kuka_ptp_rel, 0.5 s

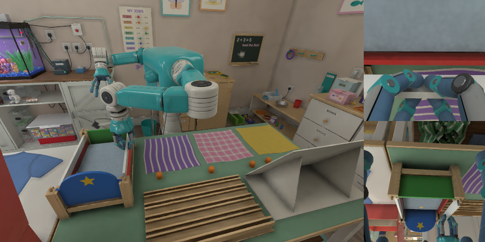R joints 75 39 -52 115 -96 74 140, 396 7 226, 7 55 -83, -62 67 40, 126, tips 0 -73 123, 72 0 123, 0 72 123, -72 0 123. L joints 44 88 -43 123 -89 89 -11, 354 397 132, -4 4 -100, 53 -85 -5, 7, tips 0 9 122, 10 0 123, 0 -11 123, -11 0 122. Torso joints 394. Base. Camera 386 953 546, -38 -78 -50, -91 42 3

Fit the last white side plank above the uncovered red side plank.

L: PTP_REL {A1 -0.99, A2 -0.78, A3 -0.74, A4 -0.21, A5 -1.58, A6 -0.97, A7 0.09}
L: GRIP(0.0)
L: SET_index({index_x 0.0, index_y 0.0, index_z -1.0})
L: SET_ring({ring_x 0.1, ring_y 0.0, ring_z -1.0})
